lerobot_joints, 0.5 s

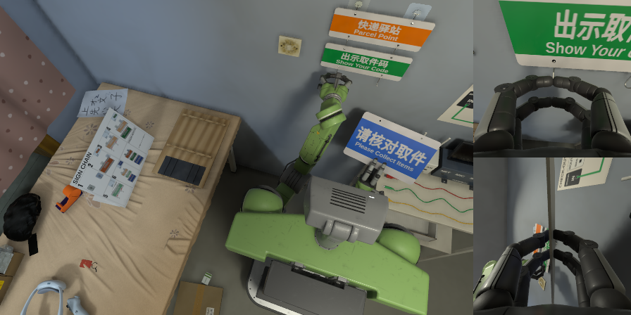R joints -12 -26 15 108 5 59 129, 462 -189 300, 60 -16 78, 76 -19 -62, 0, tips 18 -6 146, 18 7 146, -18 7 145, -18 -6 146. L joints -22 19 81 61 14 -114 136, 642 77 520, 93 4 -36, 5 -100 1, 0, tips 18 7 130, 18 -6 131, -18 -6 130, -18 6 130. Torso joints 595. Base. Camera -159 133 1416, 38 20 -90, 32 -94 -7
{"right_j1.pos": -11.9, "right_j2.pos": -26.3, "right_j3.pos": 14.7, "right_j4.pos": 107.6, "right_j5.pos": 5.0, "right_j6.pos": 59.2, "right_j7.pos": 129.4, "right_grip.pos": 0, "right_thumb_x.pos": 18.4, "right_thumb_y.pos": -5.5, "right_thumb_z.pos": 146.0, "right_index_x.pos": 18.4, "right_index_y.pos": 6.6, "right_index_z.pos": 146.0, "right_middle_x.pos": -18.4, "right_middle_y.pos": 6.6, "right_middle_z.pos": 145.3, "right_ring_x.pos": -18.4, "right_ring_y.pos": -5.8, "right_ring_z.pos": 145.6, "left_j1.pos": -21.9, "left_j2.pos": 19.0, "left_j3.pos": 80.6, "left_j4.pos": 60.8, "left_j5.pos": 14.5, "left_j6.pos": -113.7, "left_j7.pos": 135.9, "left_grip.pos": 0, "left_thumb_x.pos": 18.4, "left_thumb_y.pos": 7.3, "left_thumb_z.pos": 130.2, "left_index_x.pos": 18.4, "left_index_y.pos": -5.7, "left_index_z.pos": 130.9, "left_middle_x.pos": -18.4, "left_middle_y.pos": -5.9, "left_middle_z.pos": 130.0, "left_ring_x.pos": -18.4, "left_ring_y.pos": 5.7, "left_ring_z.pos": 130.3, "t1.pos": 594.8, "forward.pos": 0.0, "left.pos": 0.0, "turn_left.pos": 0.0}

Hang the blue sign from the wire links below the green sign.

{"right_j1.pos": -11.9, "right_j2.pos": -26.2, "right_j3.pos": 14.7, "right_j4.pos": 107.5, "right_j5.pos": 5.0, "right_j6.pos": 59.2, "right_j7.pos": 129.4, "right_grip.pos": 0, "right_thumb_x.pos": 18.4, "right_thumb_y.pos": 20.3, "right_thumb_z.pos": 129.2, "right_index_x.pos": 18.4, "right_index_y.pos": -31.3, "right_index_z.pos": 119.0, "right_middle_x.pos": -18.4, "right_middle_y.pos": -26.5, "right_middle_z.pos": 123.3, "right_ring_x.pos": -18.4, "right_ring_y.pos": 29.2, "right_ring_z.pos": 121.6, "left_j1.pos": -22.4, "left_j2.pos": 9.0, "left_j3.pos": 75.4, "left_j4.pos": 74.4, "left_j5.pos": 4.3, "left_j6.pos": -96.1, "left_j7.pos": 129.5, "left_grip.pos": 0, "left_thumb_x.pos": 18.4, "left_thumb_y.pos": 2.4, "left_thumb_z.pos": 126.2, "left_index_x.pos": 18.4, "left_index_y.pos": 1.8, "left_index_z.pos": 126.4, "left_middle_x.pos": -18.4, "left_middle_y.pos": 0.6, "left_middle_z.pos": 126.1, "left_ring_x.pos": -18.4, "left_ring_y.pos": -0.7, "left_ring_z.pos": 126.4, "t1.pos": 594.8, "forward.pos": 0.0, "left.pos": 0.0, "turn_left.pos": 0.0}
